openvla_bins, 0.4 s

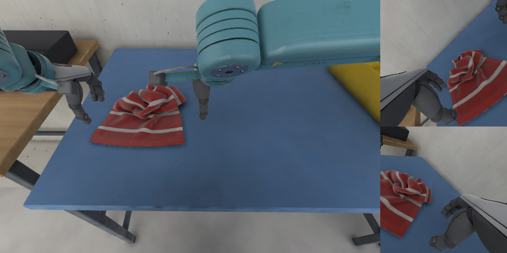R 29 -56 413, 0 62 78, 3 -78 62, 58, tips 15 10 124, 21 83 126, 4 84 125. L -233 -46 421, 0 62 78, -2 78 -62, 59, tips 15 -10 125, 21 -84 125, 4 -84 125. Base. Head 0 50. Camera 407, 0 -64 -77

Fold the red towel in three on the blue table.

78 160 153 129 130 128 156 128 128 128 128 128 128 128 128 128 111 150 150 130 129 129 158 128 128 128 128 128 128 128 128 128 128 128 128 128 128
